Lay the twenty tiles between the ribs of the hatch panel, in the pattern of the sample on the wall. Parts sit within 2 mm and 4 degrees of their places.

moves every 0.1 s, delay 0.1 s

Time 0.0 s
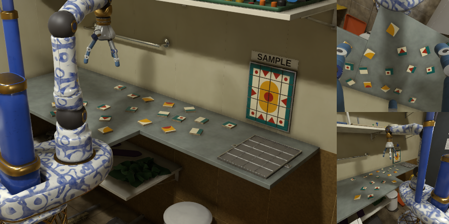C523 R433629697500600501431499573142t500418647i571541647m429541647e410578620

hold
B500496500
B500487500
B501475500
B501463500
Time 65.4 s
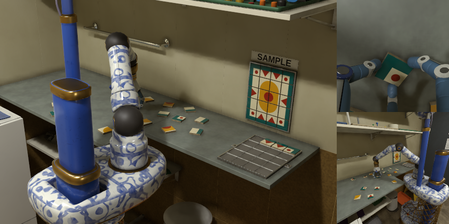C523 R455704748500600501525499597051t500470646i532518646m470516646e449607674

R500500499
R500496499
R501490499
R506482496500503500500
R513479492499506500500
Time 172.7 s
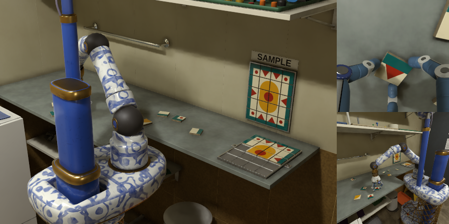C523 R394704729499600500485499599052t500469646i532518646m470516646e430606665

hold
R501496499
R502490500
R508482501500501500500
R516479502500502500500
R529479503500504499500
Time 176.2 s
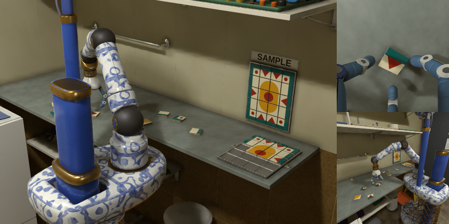C523 R410696732500600500522500598067t500458646i536521647m464521647e437601663

R500509499
R500517499501501500500
R499519499
R500516500
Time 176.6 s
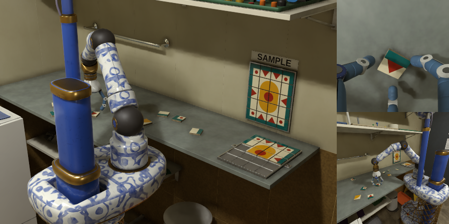C523 R410701732500600500523500597067t500458646i536521647m464521647e436602664

R500513500
R500509500
hold
hold
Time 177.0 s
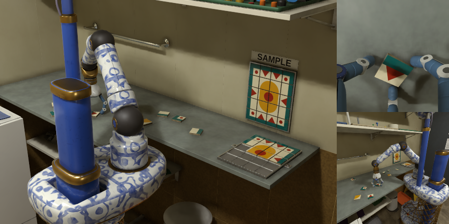C523 R410704732500600501523499597067t500458646i536521646m464521647e436603665

Ri501500500
Rt500503500i498499500m502498500
Rt500508500i493496500m507495500
Rt500512500i490494500m510494500
Rt500512500i490494500m510494500
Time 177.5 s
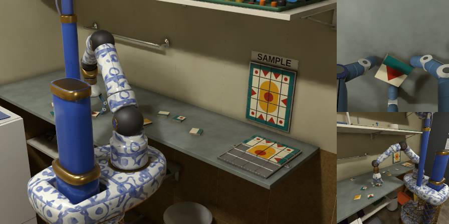C523 R410704732500600501523499597057t500465647i532519646m468518647e436603665

Rt500512500i497498500m504498500
Rt500500499i496498499m505498498
Rt500502498i491495497m509495497
Rt500503497i489493496m512493496
R501502499i490494497m511494497
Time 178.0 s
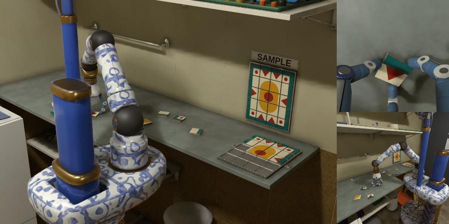C523 R410704732500600501523499597052t500469646i531517646m469517647e436603665

Rm510495497
Ri490496498
hold
hold
R500496499
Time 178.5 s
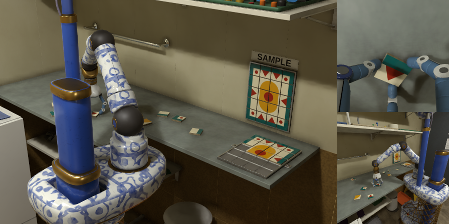C523 R410705732500600501523499597051t500470646i531517646m470517646e436603665

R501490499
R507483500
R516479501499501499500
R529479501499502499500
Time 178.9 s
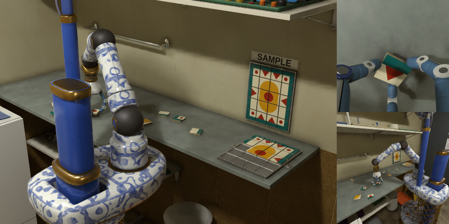C523 R413699732500600500523500597051t500470646i531517646m469516646e438601663

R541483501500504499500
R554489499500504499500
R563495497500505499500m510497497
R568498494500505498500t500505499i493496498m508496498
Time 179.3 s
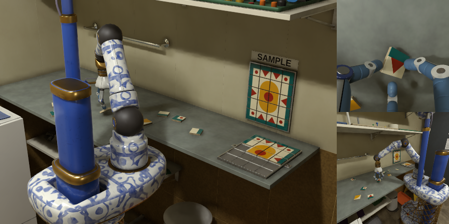C523 R434694732501600501528499596037t500473644i523513644m477513644e447595660

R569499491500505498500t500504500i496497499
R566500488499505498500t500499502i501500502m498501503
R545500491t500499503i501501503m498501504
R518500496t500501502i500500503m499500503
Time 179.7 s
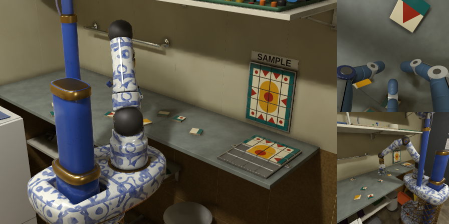C523 R460694728503600500535499594034t500474646i521512645m478513646e456592657

Rt500501500i499500500m501500500
R500500500500500500500t500499500i501500500m499500500
R497500500t500493500i506504500m494503500
R491500501t500488500i511506500m489506500
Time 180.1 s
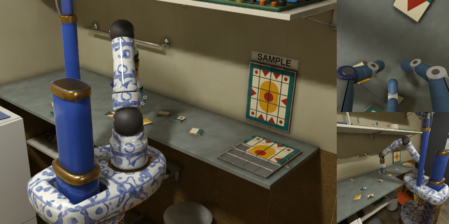C523 R460694728503600500535499594036t500474647i522513646m478513646e456592657

R482500502t500484500i514508500m486508500
R474500503500500501500
R465500505
R457501506500500502500t500498500
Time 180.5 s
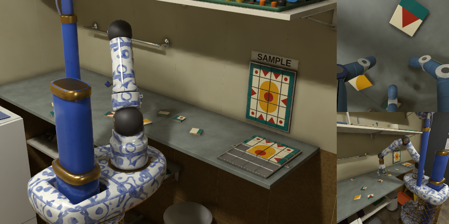C523 R450694729502600500534499594066t500458647i535520646m465520646e453593658

R456503506
R462503504
R472503503500499501500
R482503502
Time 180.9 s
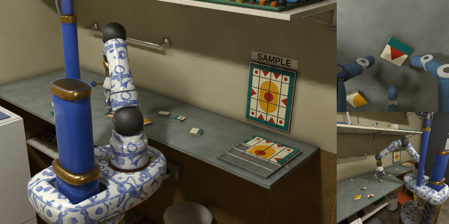C523 R434695731501600500534500594067t500458647i536521646m464521646e447596661

R490502502
hold
hold
R501501499
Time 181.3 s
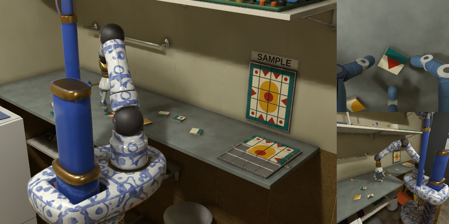C523 R431696731501600500534500594067t500458647i536521646m464521646e446596661

R500508499501501501500
R500515499
R500518499501500501500
R500517499
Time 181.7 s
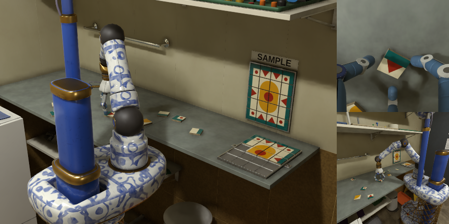C523 R431701731499600501534500594067t500458647i536521646m464521646e446597663

R500513499
R500509500
hold
hold
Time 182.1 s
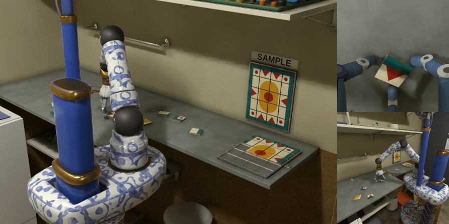C523 R431705731499600501534499594067t500458647i536521646m464520646e446598664

Rt500503500i498499500m502499500
Rt500508500i493496500m507496500
Rt500512500i490494500m510495500
R501502500t500512500i490494500m510495500
Rt500512500i500500501m500501500
Rt500500499i497499499m503499499
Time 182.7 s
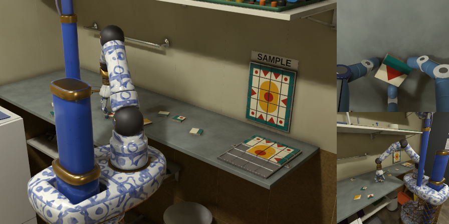C523 R431704731499600501534499594052t500469647i531516647m468517647e446598664

Rt500502498i492497497m507497498
Rt500503497i488493496m512493496
Rt500505498i489495497m511495497
hold
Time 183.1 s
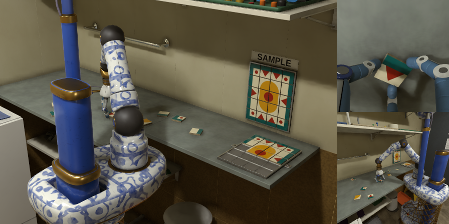C523 R431705731499600501534499594051t500470645i530516646m469517646e446598664

hold
R499499499
R499495499t500504499
R500490500m511496498
R501488500
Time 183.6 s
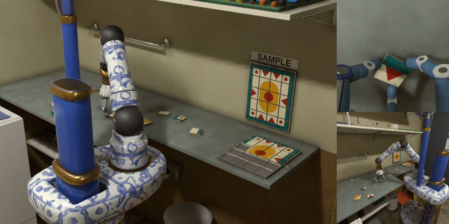C523 R431703731499600501534499594050t500470645i530516646m469516646e446598663

R500492500
R500497500
R500499500
hold
hold
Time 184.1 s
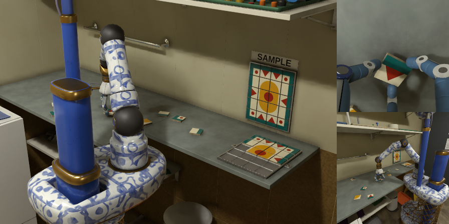C523 R431701731499600501534499594050t500470645i530516646m469516646e446597662

R500496500
R501492500
R507489499500501500500
R516487499
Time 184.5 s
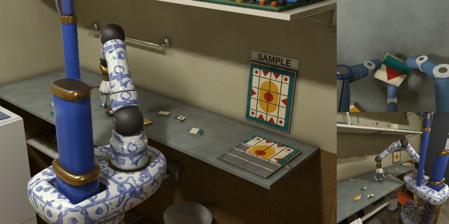C523 R432698731499600501535499594050t500470645i530516646m469516646e447596661

R528487498500502499500
R539489496500502499500
R551493493500503499500
R560497490499504498500
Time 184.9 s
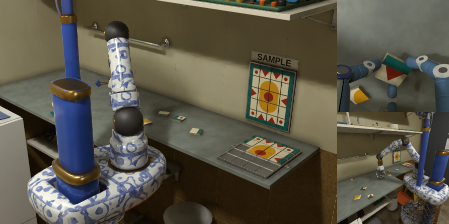C523 R447694730500600502537498593050t500470645i530516646m469516646e453592658

R564499488499505498500i489497497m511497497
R564500486500504498500
R563499483500504498500
R563499480500504498500
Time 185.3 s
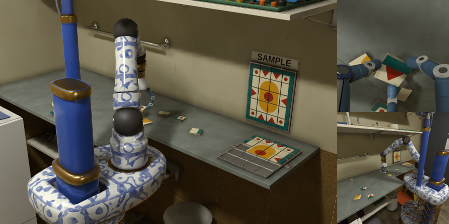C523 R474694724503600501543498590050t500470645i530516646m469517646e462589655

R562499478500504498500
R562500475500505498500e515496492
R559500473500505498500
R558499472500504498500
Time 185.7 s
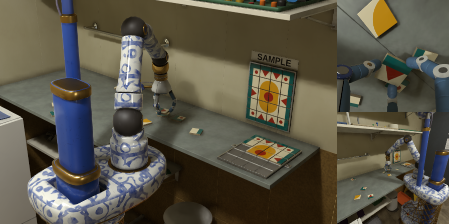C523 R500694714505600502549496587050t500470645i530516646m469517646e469588651

R558499469499504498500
R557499467500504498500
R555500465500504498500
R554500463500504498500
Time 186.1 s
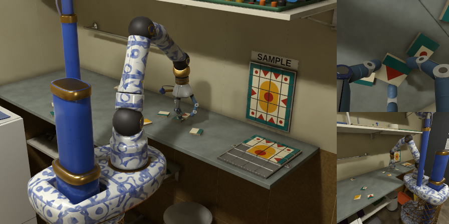C523 R524694701507600502554495584050t500470645i530516646m469517646e477587647

R552500461500504498500
R551499459500504498500
R550499457500505498500
R548500456500505498500t500503499i489498497
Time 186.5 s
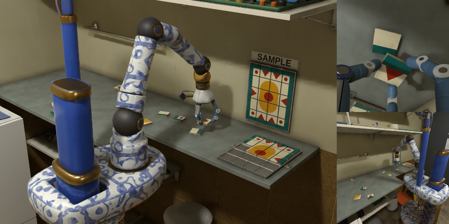C523 R545694684509600502559493581050t500470645i530516646m469517646e485587643

R546500454500504498500
R544499452500504498500e517503493
R542500451500504498500
R539501451500504498500
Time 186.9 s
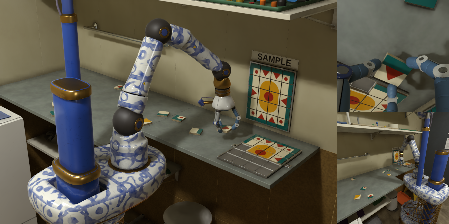C523 R564694664511599501563492577050t500470645i530516646m469517646e493588640

R533501455500504498500m512497497
R526501463500503498500
R517501475500502498500
R511500484
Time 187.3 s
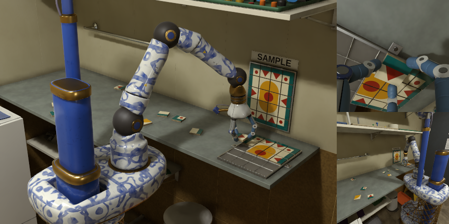C523 R576695649513599501566490574050t500470645i530516646m469517646e499590636

R505500492500501499500
hold
hold
hold
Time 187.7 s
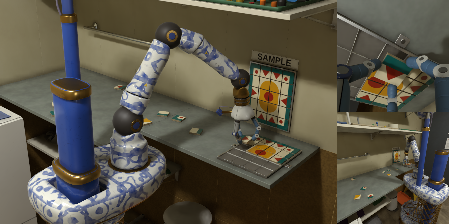C523 R577695647514599501567489574050t500470645i530516646m469517646e500590636

hold
R499507500
R499514500501500499500
R500516499
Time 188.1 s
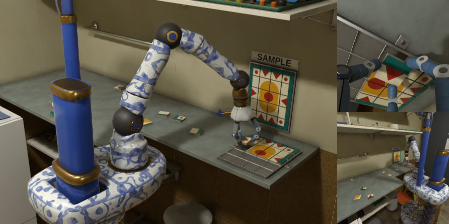C523 R577698647515599502567489574050t500470645i530516646m469517646e501590636

R500512499t500503500
R499509500
R498506501
R498503500
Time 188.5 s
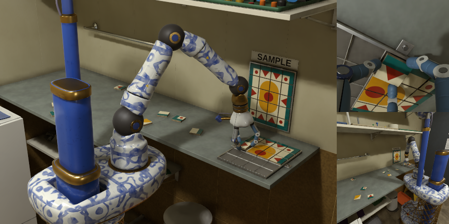C523 R576702647515599502566488574050t500470646i530516646m469517646e503591637

R497501500t500502499i491498498m509497497
Rt500501500i497499500m503499500
Rt500499500i501500500m500501500
Rt500498500i502500500m500501500
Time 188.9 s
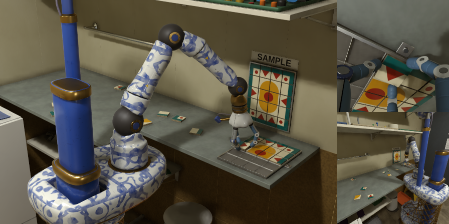C523 R576702647515599502566488574052t500470646i530517646m467517647e502591637

Rt500497500i503501500m500501499
Rt500497500i503501500m499501499
Rt500493500i506503501m497502500
Rt500493500i504503500m496503500
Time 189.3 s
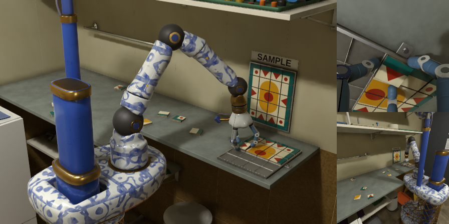C523 R576702647515599502567488574059t500466646i533518646m465519646e502591637

Ri502502500m497503500
Ri500501500m500501500
Rm502500500
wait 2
R500496499t500498500i501501500m499500500
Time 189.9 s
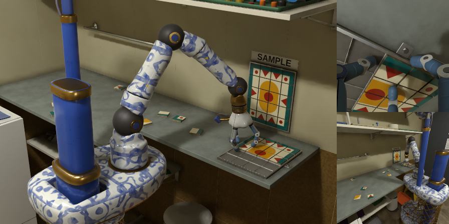C523 R576702647515599502566488574065t500460646i536520646m465521646e502591637

R499491500
R495487504500499501500
R490485510499498501500
R482485517499495502500
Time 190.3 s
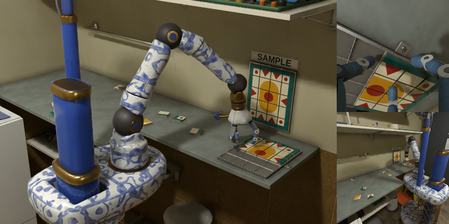C523 R574697648514599502566489575067t500459646i536521646m464521646e499589636

R474487524499493503500
R465493531498491504500
R459497537498489504500
R456499539498488504500
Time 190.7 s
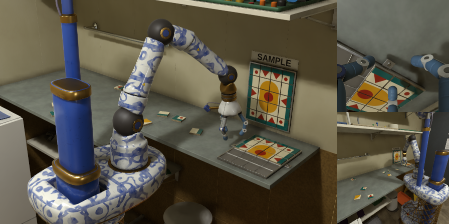C523 R560694660510600501556493583068t500458646i536521646m464521646e491586636

R456500539499488505500
R456501539499489505500
R457501538499489505500
R463502533499490504500
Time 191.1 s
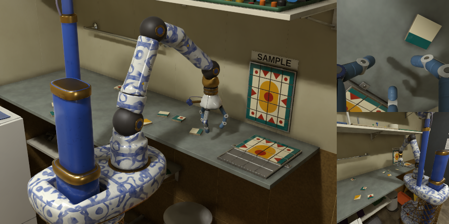C523 R541694677504600500542498591068t500458646i536521646m464521646e485585638

R470504527500492504500
R479504519500494503500e495502509
R487502512500496502500
R494501506
